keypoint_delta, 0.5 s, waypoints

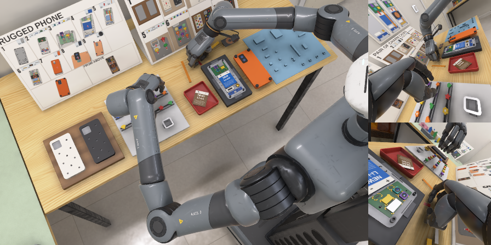R 21 1147 725, -4 100 -3, -83 -5 -55, 3, tips 17 32 107, 25 60 109, 6 44 75, -13 40 67. L -127 1043 533, 12 98 14, -38 17 -91, 21, tips 17 -28 123, 25 -66 125, 6 -65 125, -14 -66 121. Base. Camera 1147, -3 93 38, 100 3 0

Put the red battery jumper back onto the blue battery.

R500501500496500498503501503t500505500i499493500m500500500r500500500 L500500500498501496502499504t500500500i500500500m500500500r500500500 B500500500
